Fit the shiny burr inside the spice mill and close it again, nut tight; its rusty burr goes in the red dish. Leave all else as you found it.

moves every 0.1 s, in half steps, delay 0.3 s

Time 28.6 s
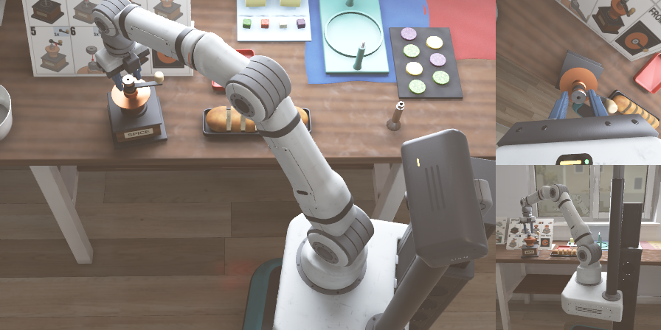C561 R439842498500600500575500566038e514769444

R500500500500608500500
R500500500500612500500
R500500500500612500500
R500500500500612500500
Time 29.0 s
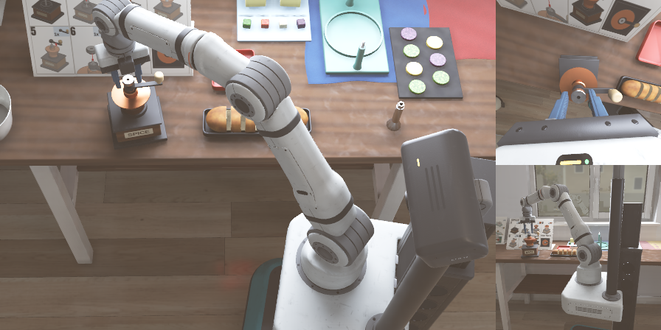C561 R439841498500600500596500527038e514769444

R502500501500612500500
R502500501500612500500
R500498500500610500500
R500500500500610500500
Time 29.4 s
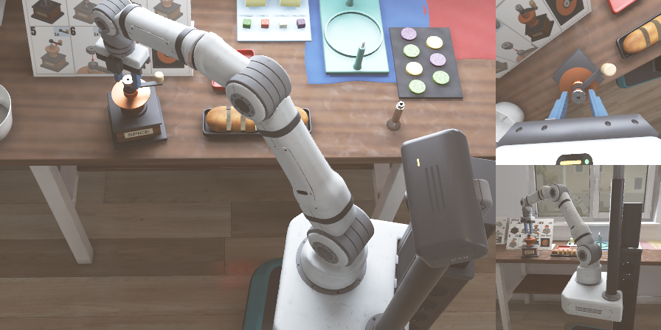C561 R439842498500600500587500450038e514769444

R500500500500612500500
R500500500500612500500
R500498500500612500500
R500500500498612499500
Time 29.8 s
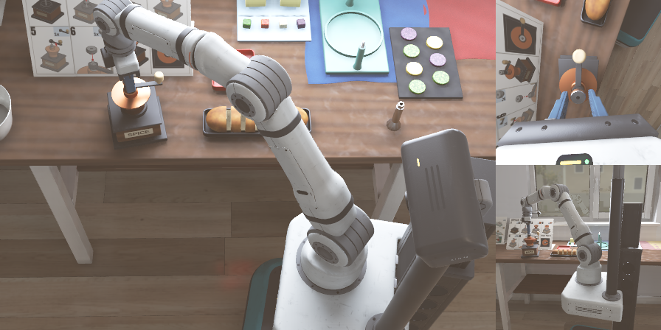C561 R439842498499600500526500403038e514769443

R500500500498612499500
R500500500500610500500
R500498500501610498500
R501498498500612500500
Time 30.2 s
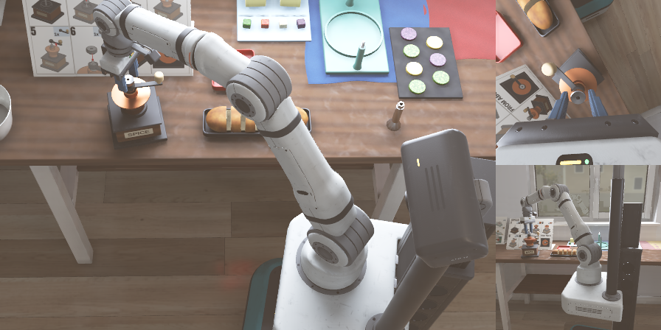C561 R439841498499600500449500414038e514769443

R500500500500612500500
R502500501500612500500
R502500501500612500500
R500500500500612500500
